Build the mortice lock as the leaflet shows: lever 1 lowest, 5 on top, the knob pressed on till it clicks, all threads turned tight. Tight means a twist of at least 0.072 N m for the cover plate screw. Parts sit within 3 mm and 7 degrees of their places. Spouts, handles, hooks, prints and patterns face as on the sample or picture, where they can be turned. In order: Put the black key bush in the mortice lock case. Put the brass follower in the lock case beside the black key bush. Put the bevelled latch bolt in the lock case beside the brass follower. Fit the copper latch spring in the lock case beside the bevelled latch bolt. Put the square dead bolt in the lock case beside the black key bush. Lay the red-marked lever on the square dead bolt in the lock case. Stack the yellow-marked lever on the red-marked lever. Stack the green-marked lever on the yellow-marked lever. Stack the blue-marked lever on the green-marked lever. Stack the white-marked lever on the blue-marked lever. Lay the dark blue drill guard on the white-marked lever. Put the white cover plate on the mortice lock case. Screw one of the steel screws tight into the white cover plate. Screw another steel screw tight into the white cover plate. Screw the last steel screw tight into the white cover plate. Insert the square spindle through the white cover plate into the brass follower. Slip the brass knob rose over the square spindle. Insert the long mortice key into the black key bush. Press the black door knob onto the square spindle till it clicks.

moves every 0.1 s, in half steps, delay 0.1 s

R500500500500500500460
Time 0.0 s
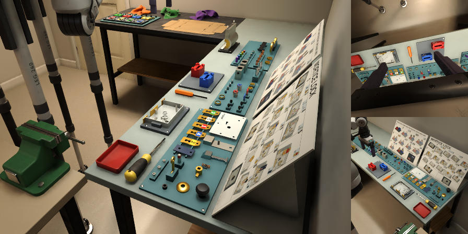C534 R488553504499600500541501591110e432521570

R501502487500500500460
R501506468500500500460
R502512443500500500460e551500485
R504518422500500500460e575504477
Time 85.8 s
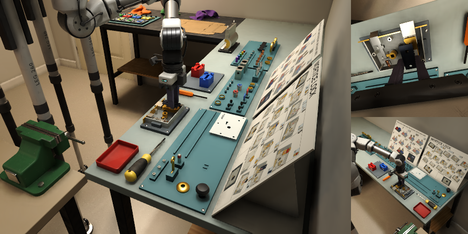C534 R497622451499600501543500590027e487537537

R498508510
hold
hold
hold
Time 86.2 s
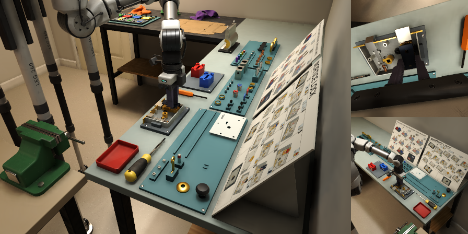C534 R497623453499600500543500590027e485538540

R502504501
R502508501
R500508500
R500508500
R500510500
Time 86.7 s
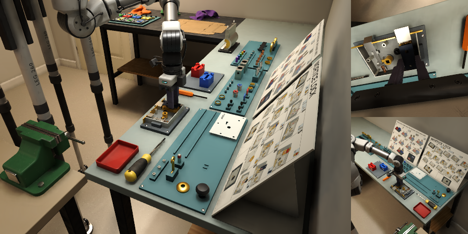C534 R497625453499600500543500590027e486538539

R500512500
R500508500
R500504500
hold
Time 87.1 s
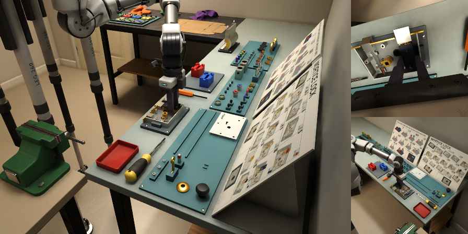C534 R497627453499600500543500590027e486539539

hold
R500500500500500500510
R500500500500500500504
hold
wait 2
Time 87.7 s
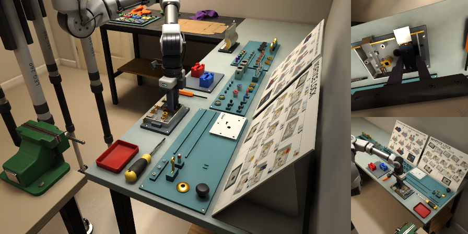C534 R497627453499600500543500590031e486540539

hold
R502496501
R502490501
R502482501
R499474502
R499476502
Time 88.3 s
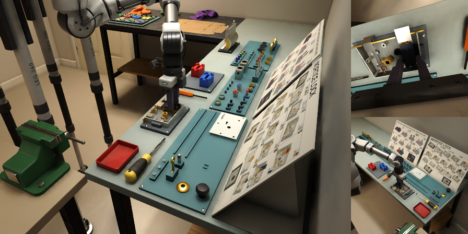C534 R497625453499600500543500590031e486539539

hold
hold
hold
R511492493500498500540
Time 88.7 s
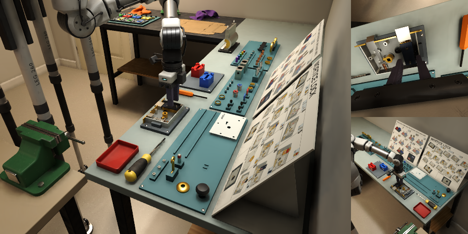C534 R497622453499600500543500590031e485537540

R525486486500494500540
R542488480500480500540
R555494474500464500540
R563500470500446500540
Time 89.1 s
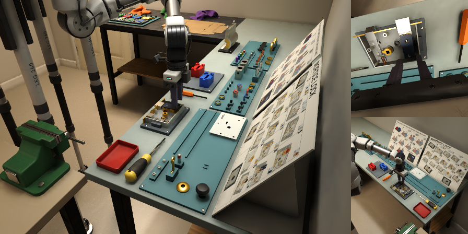C534 R502620451499600500537500593040e487536537

R566504467500430500540
R566506467500418500532
R563506468500414500500
R563506470500414500500
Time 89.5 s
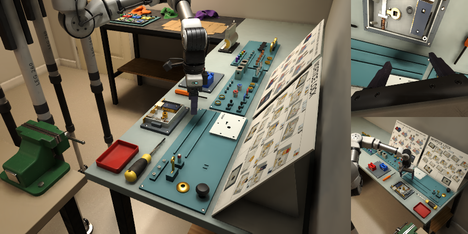C534 R516621444499600501488499599096e492538528

R563506470499414497500
R563508468499416497500
R566508467500422500500
R566510467500438500500
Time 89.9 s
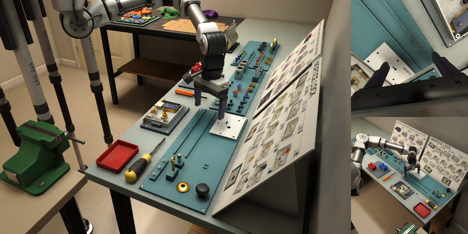C534 R529622437499600501431499572100e496539518

R560516471500456500500
R545520478501476498500
R531520486499490497500
R515512493
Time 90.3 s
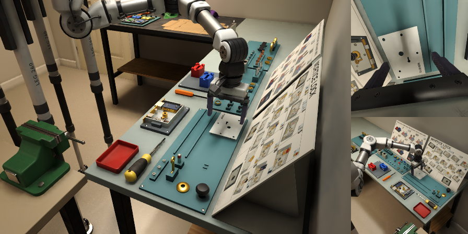C534 R541626431498600502410498544100e500543508

hold
hold
hold
R500508500
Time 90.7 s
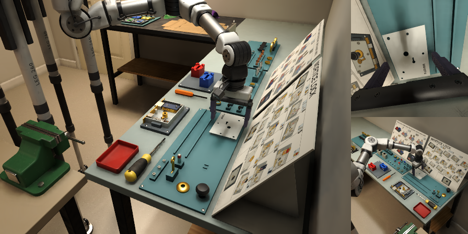C534 R543627430499600501410499543100e500544506

R500516500
R500518500
R500514500
R500508500
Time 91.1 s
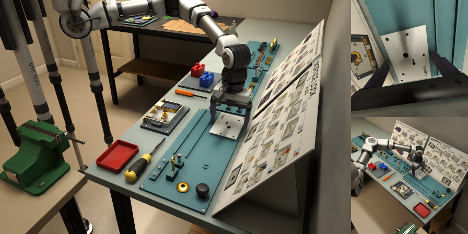C534 R543630430499600501410499543100e501546506

hold
hold
R500500500502500501460
R500500500502500501460
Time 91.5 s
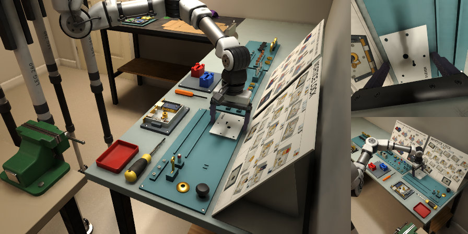C534 R543631430499600501410499543100e501546506

R500500500500500500460
hold
R499500502500500500460
R500500500500500500490
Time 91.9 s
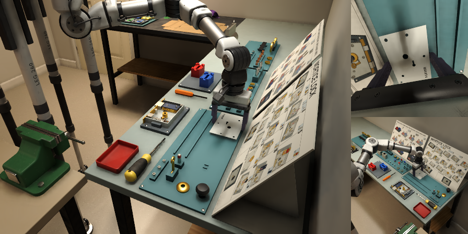C534 R543631430499600501410499543090e501546506

R498498499500500500490
R493490502500500500490
R485480505
R467476509
R447476516
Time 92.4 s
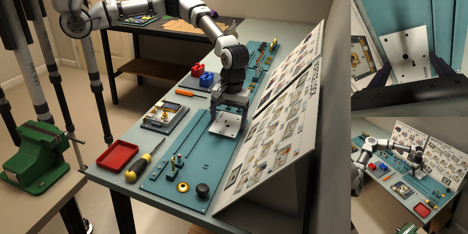C534 R542629431499600501410499543090e500545507

R423480522
R404482528
R392484530
R387486532e474474552
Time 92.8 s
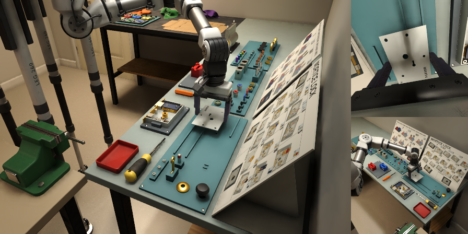C534 R526625435500600501410499543090e497538516

R387486532
R392488532
R405494526
R421500521
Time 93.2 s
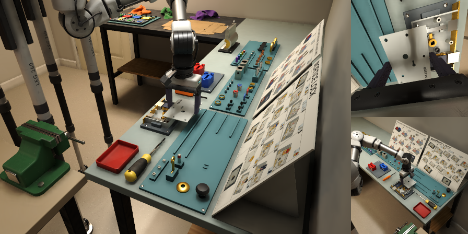C534 R503622442500600501410500543090e491532527

R446508514
R467512509
R483508504
hold
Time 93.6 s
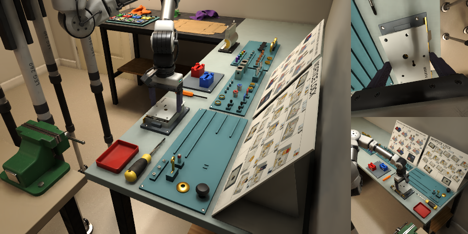C534 R490623446500600501410499543090e489530530

R500500500
hold
hold
R500504500
R502508501
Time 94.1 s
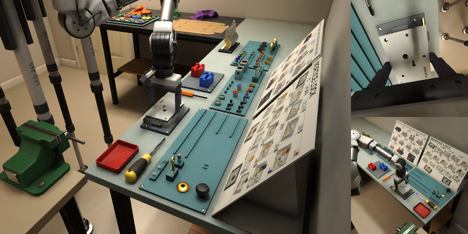C534 R490623446499600501410499543090e489531530

R502510501
R500508500
hold
hold
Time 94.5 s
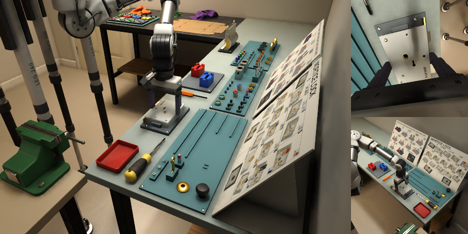C534 R490625446499600501410499543090e489532530

R500502500500500500510
R500502500500500500506
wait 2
R500500500
R500496500
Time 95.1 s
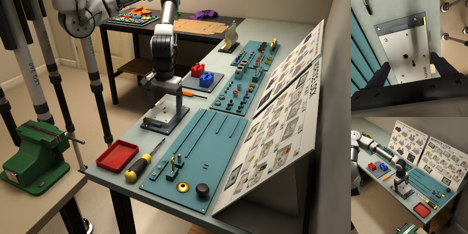C534 R490626446499600501410499543096e489532530

R500490500
R500488500
R500488500
R500492500
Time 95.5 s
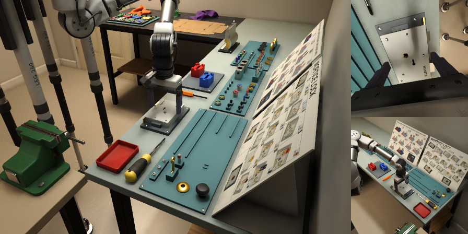C534 R490624446499600501410499543096e489531530

R500496500
hold
hold
R501492485500498500460
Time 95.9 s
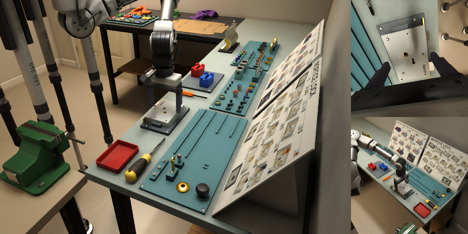C534 R490623446499600501410499543096e489530530

R501484468500494500460
R503486448500482500460
R504492429500466500500
R504498416500448500500
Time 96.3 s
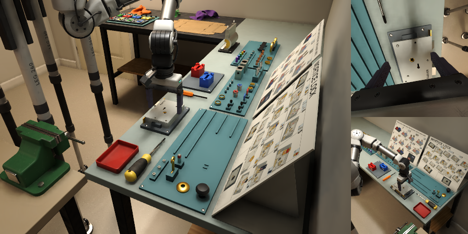C534 R490620438499600501406499534089e491530525

R503500413500432500460
R502502415501422498460
R503504420499416497460
R505504420498414499460
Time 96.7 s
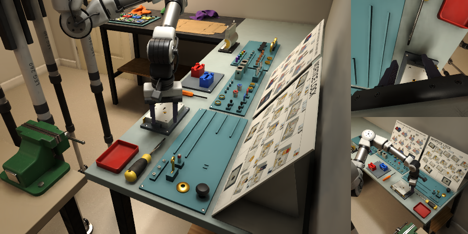C534 R491621420500600502401500483056e497530506

R505502420498416499461
R504504416500418500500
R503504413500424500500
R502508415500440500500
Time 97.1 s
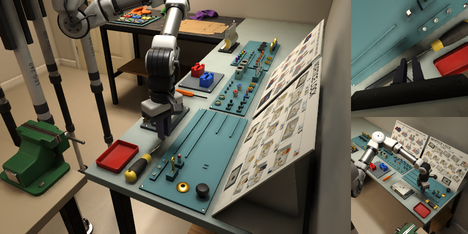C534 R491622402499600502430501429013e499531488

R501512423498458499500
R503516441499476497500
R503520463501490498500
R503514482
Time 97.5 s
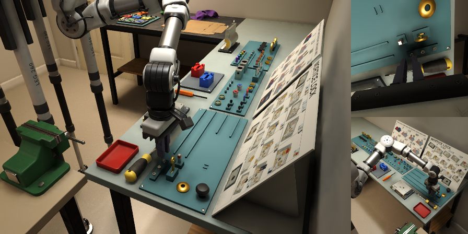C534 R492625387500600502452502412013e498534473

hold
R500500500498500499500
hold
hold
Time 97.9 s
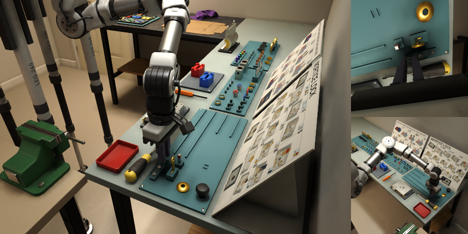C534 R492626386500600502452502412013e498535470

R500506500
R499512502
R499516502
R500514500
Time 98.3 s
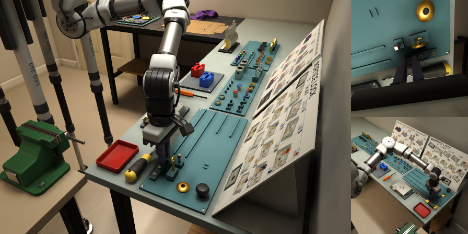C534 R492628386500600502452501412013e498536470

hold
hold
hold
R500500500500500500487
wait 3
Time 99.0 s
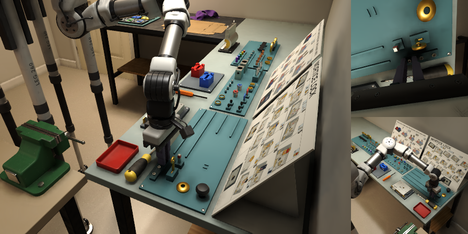C534 R492629386500600502452501412013e499537470

hold
hold
R500494500
R500482500
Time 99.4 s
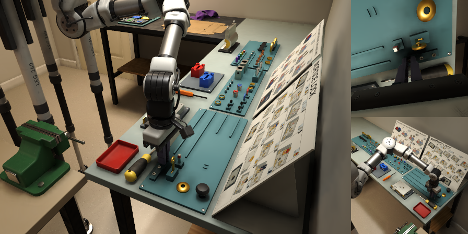C534 R492629386500600502452501412008e499537470

R502474511500498500500
R504474529500496500500
R507478550500486500500
R512482571499468502500
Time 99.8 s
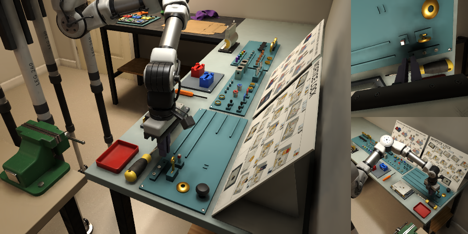C534 R492624390500600501455501411008e498534473

R514486582499450502500e501480582
R514492587500434500500e503500589
R515494585502422501500e497496587
R514494580502416501500e495504581
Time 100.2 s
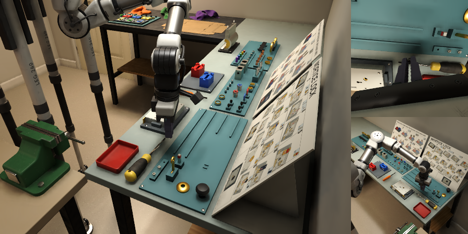C534 R495621408500600501494501400008e499530490

R513494578502414501500e491502576
R512496575500414500500e485494573
R512494575500414500500e484506577
R513494578500414500500e479506578
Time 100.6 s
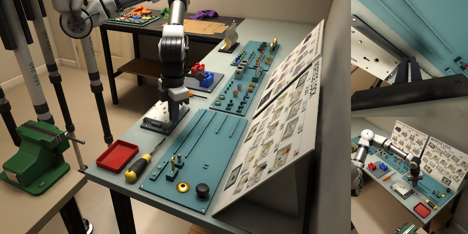C534 R498620424500600501555501417008e497529507

R514494580502416501500e472490575
R515494585502420501500
R513496584500434500500
R514500582500452500500e461490569
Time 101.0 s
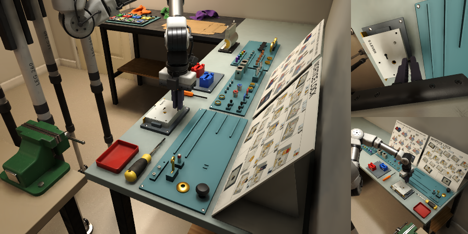C534 R502618442499600501593501463008e491528524

R512506569502470501500e471518566
R508514548502484501500e483530545
R505514527500494500500e490522526
hold
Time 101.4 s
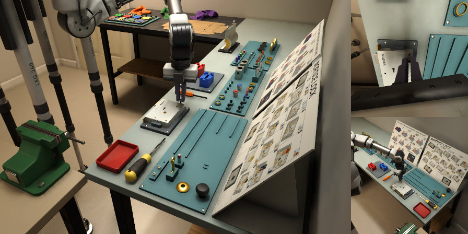C534 R504620455499600501598501482008e485530537

R499502502
hold
hold
R501504498
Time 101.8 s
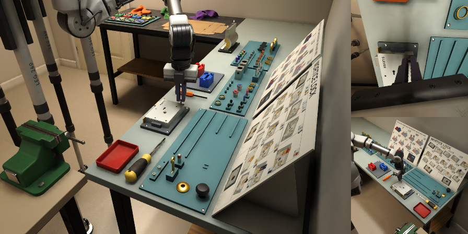C534 R504621455499600501598501482008e484531539

R501508498
R500508500
R502508501
hold
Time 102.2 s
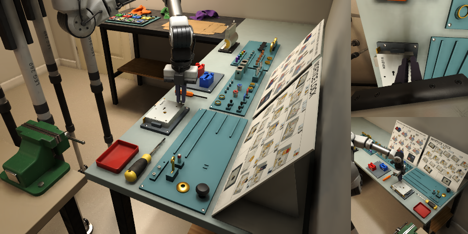C534 R504622455499600501598501482008e484532538

R503502499
R503500499
R503500499500506500500
R501502498500538500500
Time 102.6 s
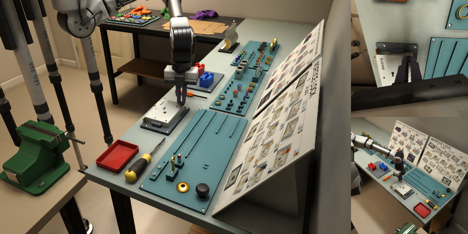C534 R504623455499600501598501482008e485532538

R500504500500568500500
R500502500498552499500
R500500500498520499500
hold
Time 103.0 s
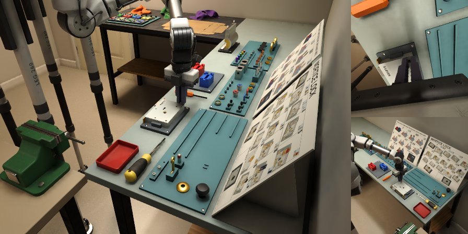C534 R504623455499600500587501450008e485534539

hold
R500506500
R500512500500508500500
R500510500500550500500
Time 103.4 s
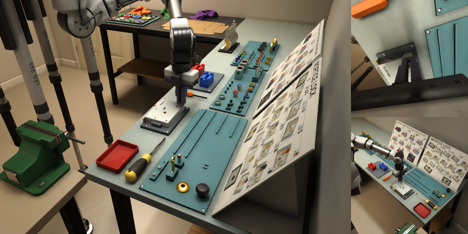C534 R504624455499600500586501449008e485534539

R500504500500594500500
R500504500500616500500
R500504500500620500500
R500504500500620500500
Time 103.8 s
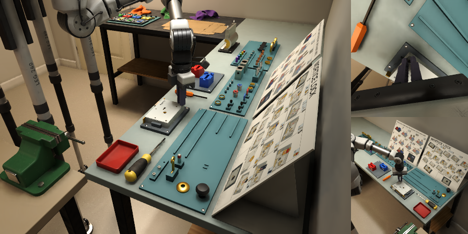C534 R504624455499600501535501406008e485535539

R500504500500620500500
R500504500498622499500
R500504500498622499500
R500504500500622500500
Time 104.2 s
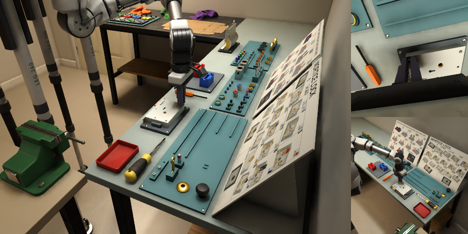C534 R504624455499600500449500414008e485537540

R500504500500620500500
R500504500500620500500
R500504500500622500500
R500504500500622500500
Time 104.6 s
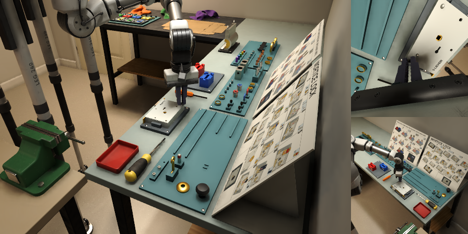C534 R504624455499600501401499486008e485539540

R500504500500620500500e501516503
R500504500500620500500
R500504500500622500500
R500504500500622500500
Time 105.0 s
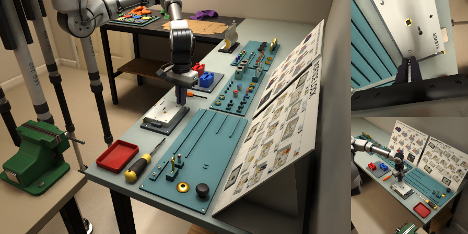C534 R504624455499600500427499568008e485541541

R500504500500620500500
R500504500500620500500
R500504500500622500500
R500504500500622500500
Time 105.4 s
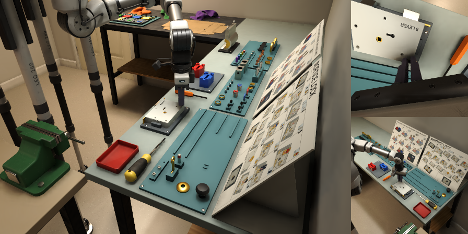C534 R504624455499600500507500600008e485542541

R500504500500620500500
R500504500500620500500
R500504500500614500500
R500504500500572500500
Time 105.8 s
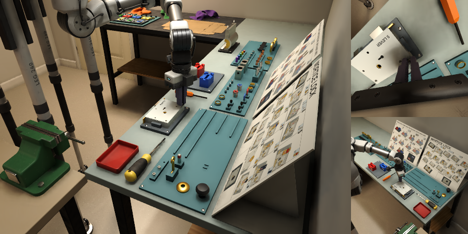C534 R504624455499600500582500558008e485543541

R500504500500528500500
hold
hold
R500504500500500500510
R500504500500500500505
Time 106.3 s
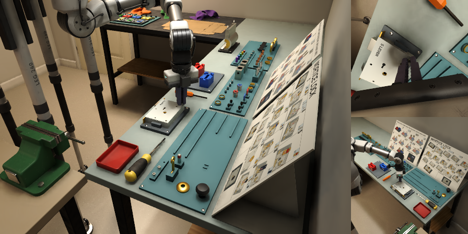C534 R504624455499600500592501538008e485543541

hold
hold
hold
hold
